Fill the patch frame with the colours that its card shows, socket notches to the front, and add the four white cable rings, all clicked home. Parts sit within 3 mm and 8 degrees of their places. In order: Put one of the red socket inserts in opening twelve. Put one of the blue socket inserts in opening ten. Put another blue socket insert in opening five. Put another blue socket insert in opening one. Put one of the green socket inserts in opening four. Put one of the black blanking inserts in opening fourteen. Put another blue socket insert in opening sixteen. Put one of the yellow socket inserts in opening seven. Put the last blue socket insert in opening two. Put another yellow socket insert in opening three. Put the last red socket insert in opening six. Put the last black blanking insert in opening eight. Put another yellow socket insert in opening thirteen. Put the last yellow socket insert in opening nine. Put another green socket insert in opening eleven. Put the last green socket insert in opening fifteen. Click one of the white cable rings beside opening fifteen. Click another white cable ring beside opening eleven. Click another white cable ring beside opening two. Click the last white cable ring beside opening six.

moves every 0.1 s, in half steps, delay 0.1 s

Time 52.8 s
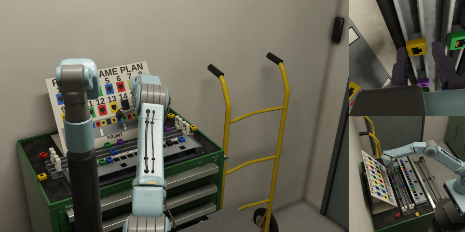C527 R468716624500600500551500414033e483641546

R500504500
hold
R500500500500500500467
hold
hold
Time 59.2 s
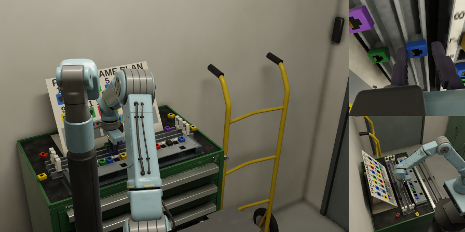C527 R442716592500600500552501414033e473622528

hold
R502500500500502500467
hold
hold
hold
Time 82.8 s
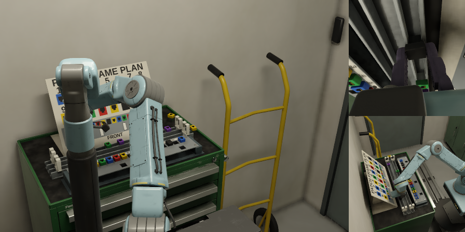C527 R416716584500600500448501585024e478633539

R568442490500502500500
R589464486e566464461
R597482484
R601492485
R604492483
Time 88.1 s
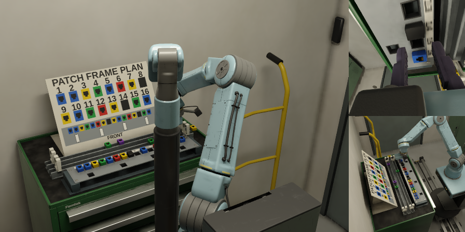C527 R503706601500600500449501586033e547617543

B500452500
B500459500
B500469499
B500480500
B500492500
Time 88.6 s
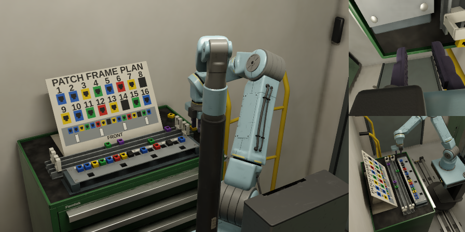C527 R525706614500600499449501586033e569617556

hold
hold
hold
hold
hold
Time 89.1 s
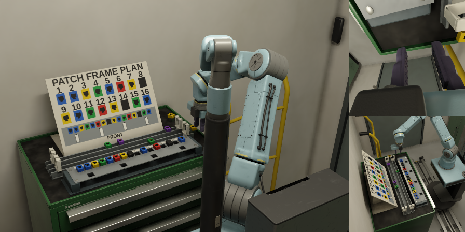C527 R526706615500600500449501586033e570617557

R492502527500504500500
R486504556500510500500
R481516578500512500500
R481526582500512498500
R481532572500512498500
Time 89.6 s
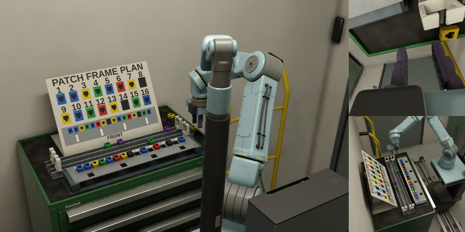C527 R524707623500600499454501589033e568623565

R487530552502510500500
R494518527
hold
hold
hold
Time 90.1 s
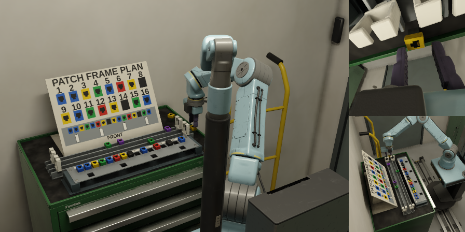C527 R520713637501600500461501592033e563631575

R500504498500496500500
R501508496500492502500
R500518498
R500524502
R500518502
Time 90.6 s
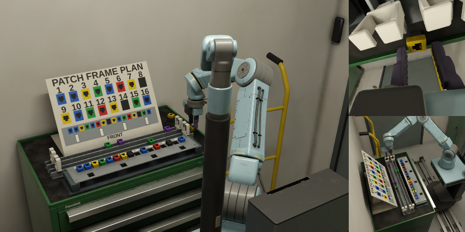C527 R520715637500600500457500590033e564632575

R500506500
hold
R500500500500500500467
hold
hold
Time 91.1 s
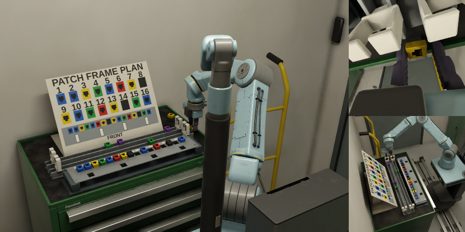C527 R520718637500600500458500591032e564633576

hold
hold
hold
hold
hold
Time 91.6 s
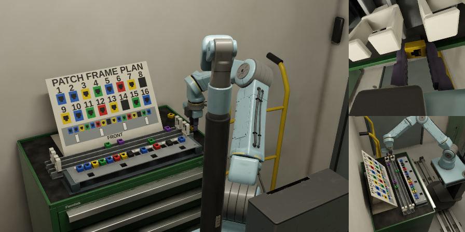C527 R520718637500600500458500591024e564633576

R500464500e502488490
R498424498e499474477
R495402493e491464467
R487406483500498500500e487462465
R468434456498496500500
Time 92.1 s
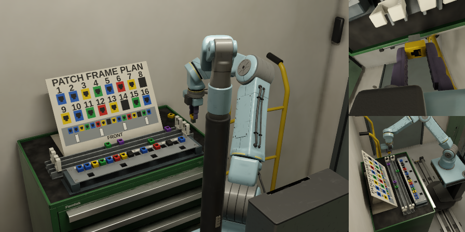C527 R520704636500600500458500591024e564628571

R451468430500496500500
R440494416500494498500
R439508413500494500500
R439512413500494500500
R439514411498494500500e479478473
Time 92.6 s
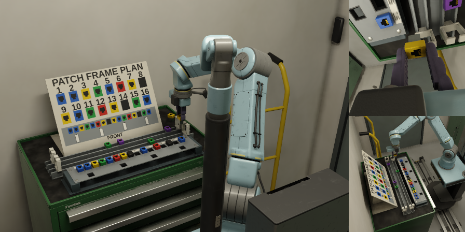C527 R505696615500600500453500588024e559617560

R439516413498494500500e480484479
R441522420500494500500
R459536442
R478548469500498502500
R492536490
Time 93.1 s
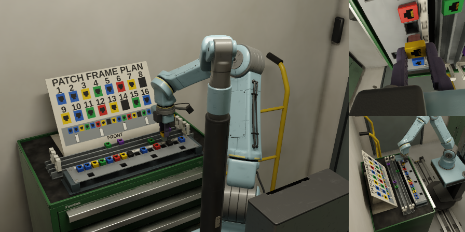C527 R492703595501600500449500586024e552613555

R498512498
hold
hold
R500510500
R500520500500502502500
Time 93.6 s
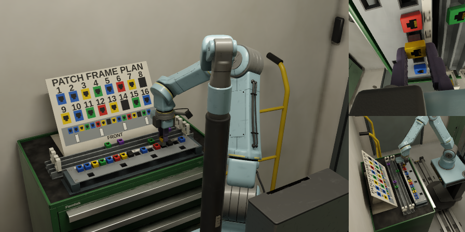C527 R491706594500600500449500586024e551614557

R500528502
R500530502
R500532500
R500528500
R500512500
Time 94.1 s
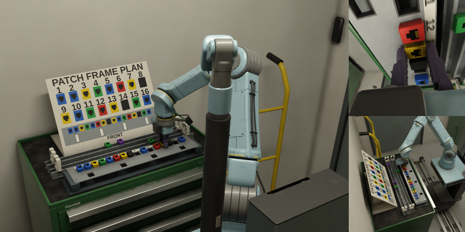C527 R491712594499600500449500586024e551616560

R500498500
R500494500
hold
hold
R500494500498500500510
R500494500498500500508
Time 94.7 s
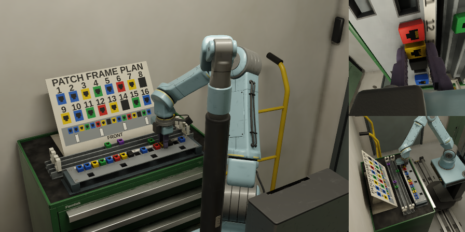C527 R491712594499600500449500586024e551616559

hold
hold
hold
hold
R502490498
R504478501
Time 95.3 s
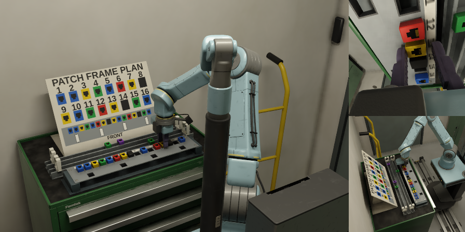C527 R491712594499600499449500586033e551616560

R507470526500496498500
R508470557500490498500
R517478581502488498500
R525484593503488497500e510532541
R528488600503486495500
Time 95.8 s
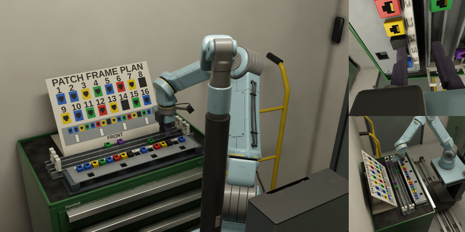C527 R493705603500600500445500584033e552617561

R527492604503486497500
R523492601503486497500
R521490603503484497500
R518490606505482495500
R514492605505480495500
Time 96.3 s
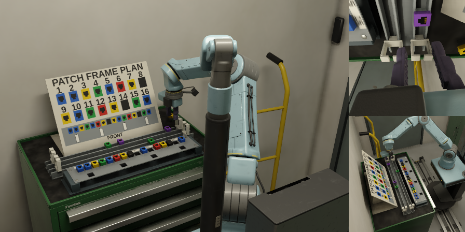C527 R500702634504600503433501574033e552629574

R503490601507478495500
R493494599507476495500
R484514583507476495500
R481542561507480495500
R489558534505488497500
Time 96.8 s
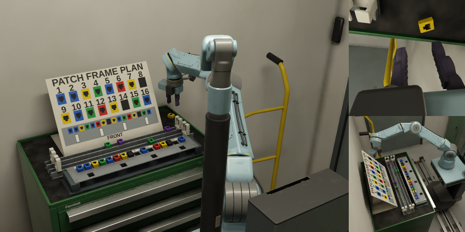C527 R500702661507599509419500559033e540645586

R495562513e504532517
R500540502e512518511
hold
hold
hold
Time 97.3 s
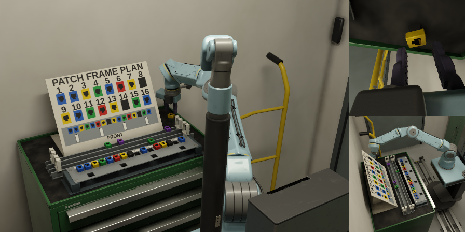C527 R499713665508599512416500554033e539653591

hold
hold
hold
R498500500
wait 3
R500504498500494500500
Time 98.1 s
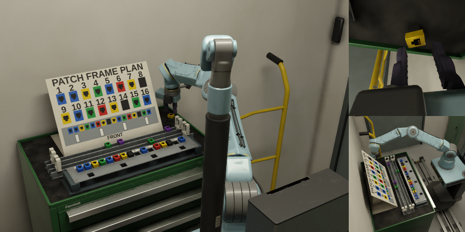C527 R498713665508599512416500554033e539653590

R500510498500490500500
R500520500
R498528502
R500520502
hold
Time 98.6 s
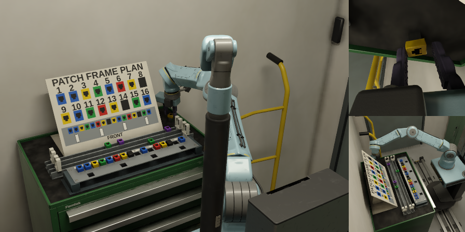C527 R498718665507599512414500551033e539654591

R500500498
R500500500500500500467
R500500500
hold
hold
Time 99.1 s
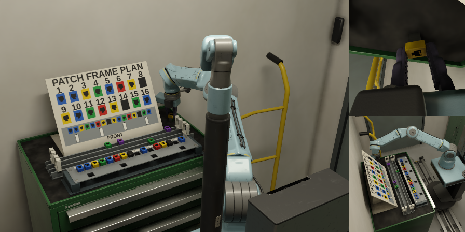C527 R498718665507599512414500551025e540654591

hold
hold
hold
hold
R500464500
R500424500
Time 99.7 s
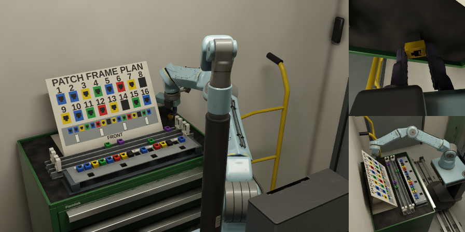C527 R498718665507599512414500551024e540654591

R498400498
R499400494
R506412473498506500500
R512430445500514500500
R513466427500518500500e548430455
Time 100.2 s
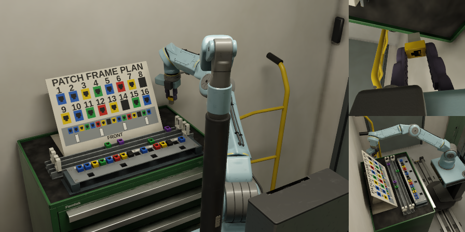C527 R499694662508599512415500552024e536644585

R509498418498520500500
R503512411498522500500
R493514400500524500500
R483514396500524500500
R471516398500524500500
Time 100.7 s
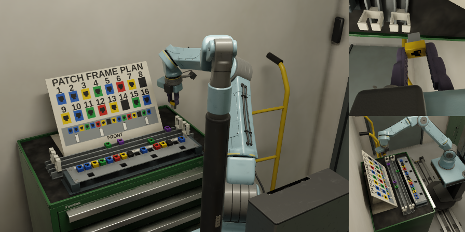C527 R501691642510599510425500566024e547626572

R460514401500520500500e494466460
R451512406500516500500
R446512407498516500500
R442512410500514500500
R439512411500510500500
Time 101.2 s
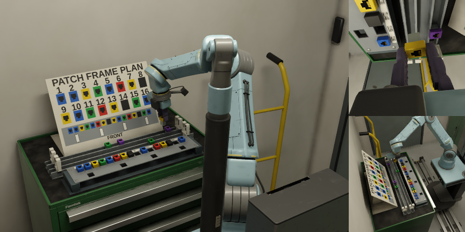C527 R489695611512599508441500581024e544617560

R439510413500508500500
R438512415500506500500e468494485
R439514413500506500500
R450526430
R467544454500502500500
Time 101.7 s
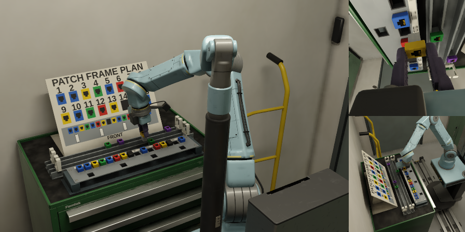C527 R474698589512599508447500585024e535614554

R486544481
R495522493
hold
hold
hold
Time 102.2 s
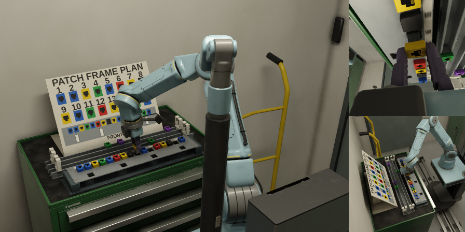C527 R468706580513599508448500586024e530615556

R500502502498500502500
R500506502497502503500
R502516502
R502526500
R500530500
R498528500
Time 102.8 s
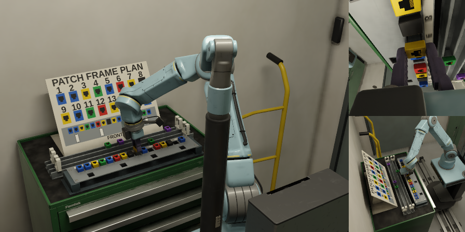C527 R468709581511599506449500586024e530617558

R500526500
R500524500
R500512502
R500498500
R500494500
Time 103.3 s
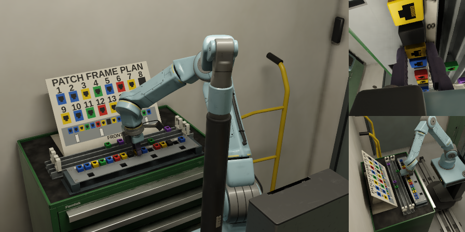C527 R468712580511599507449499586024e529618559

hold
hold
R500494500498500500510
R500494500498500500508
hold
hold
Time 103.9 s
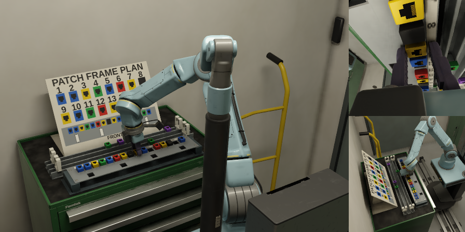C527 R468712580511599506449500586029e529617558

hold
hold
R500488500
R498478500
R479474510499500504500e501504506
R458476524497500505500
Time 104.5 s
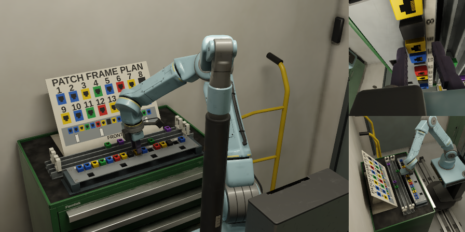C527 R468709580511599506449501586033e530617557

R436492540494500507500
R419506546494500509500
R413514551492500509500
R418514548494500509500
R432518539496500507500
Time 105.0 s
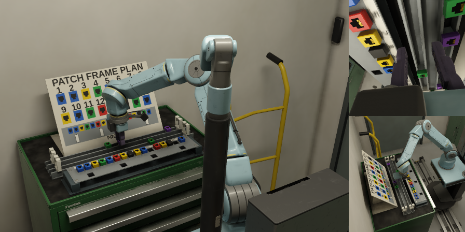C527 R450708591505600501449502586033e520627567

R451520530497500505500
R474514517
hold
hold
hold
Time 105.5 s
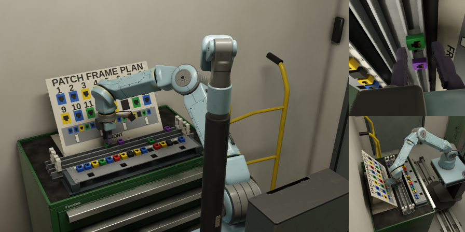C527 R439712597501600498449502586033e512636572

R500504500502498500500
R498510498503498503500
R498520500
R500526502
R500520502
